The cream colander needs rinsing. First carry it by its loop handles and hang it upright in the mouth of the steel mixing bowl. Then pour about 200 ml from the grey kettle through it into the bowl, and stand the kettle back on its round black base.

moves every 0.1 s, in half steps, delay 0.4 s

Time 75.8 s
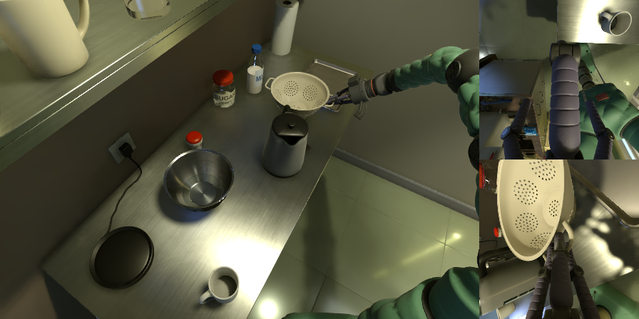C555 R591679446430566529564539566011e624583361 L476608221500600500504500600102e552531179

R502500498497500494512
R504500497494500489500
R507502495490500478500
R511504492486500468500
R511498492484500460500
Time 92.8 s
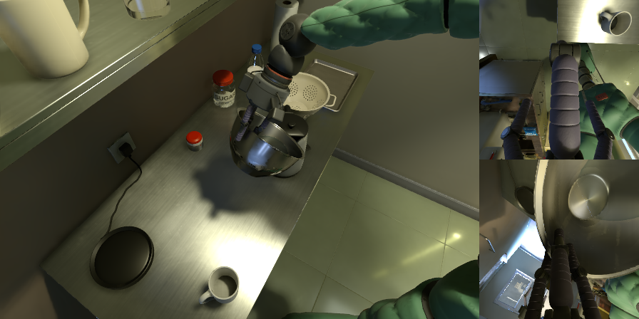C555 R504622350459586469570551550022e592533319 L476608221500600500504500600102e552530179

R504496499500500500500
R506498501498500502500
R509498502497500505500
R511492504495500505500
R513486506495500505500
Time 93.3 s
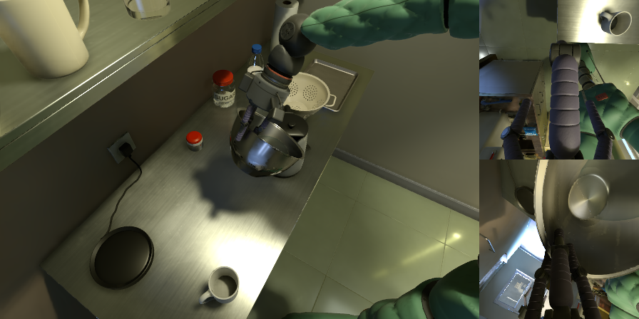C555 R504622350459586469570551550022e592533319 L476608221500600500504500600102e552530179

R513482504497500505500
R513482504497500507500
R511484502
R508486500498500502500
hold
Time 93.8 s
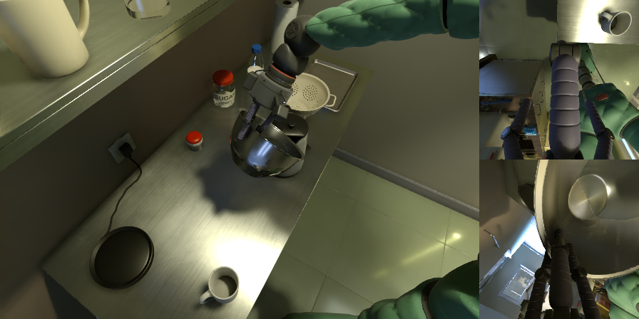C555 R505622352455582466567557548022e593534320 L476608221500600500504500600102e552530179

R504490499500500500500
hold
hold
hold
R504494497
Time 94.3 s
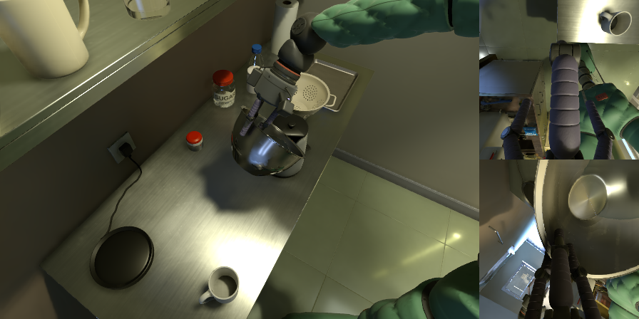C555 R506620352452580464565560547022e594533320 L476608221500600500504500600102e552530179

hold
hold
hold
hold
hold
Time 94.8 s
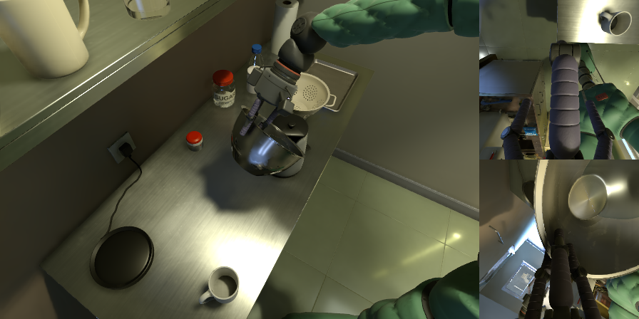C555 R506620352452580464565560546022e594533320 L476608221500600500504500600102e552530179

hold
hold
R506492499500500500500
R506490499
R508488500498500502500
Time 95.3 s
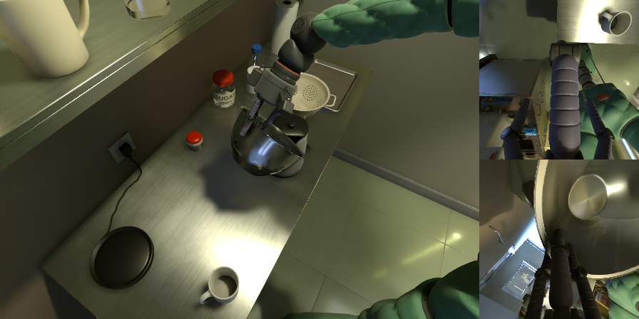C555 R506620352452580464565560546022e594533320 L476608221500600500504500600102e552530179

R509484502497500505500
R511482504497500505500
R511482504497500505500
R513482504497500505500
R513482504497500507500
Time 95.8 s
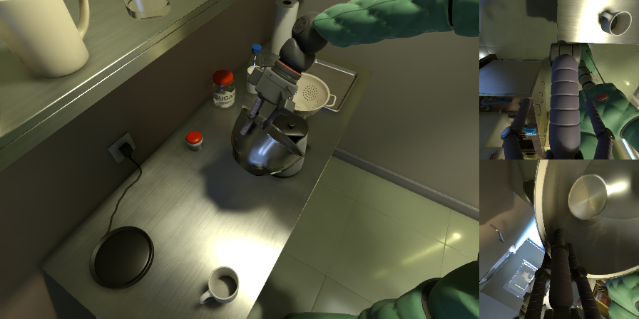C555 R507619353451579463564561546022e594533320 L476608221500600500504500600102e552530179

R513484504497500505500
R511484502497500505500
R511486502496500503500
R508488500498500502500
hold
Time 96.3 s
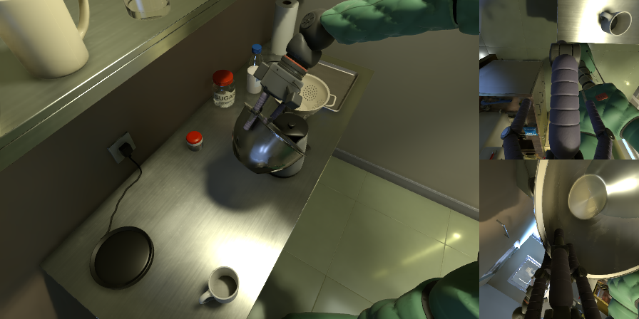C555 R509617354447575460561566543022e596533320 L476608221500600500504500600102e552530179

hold
hold
hold
hold
hold
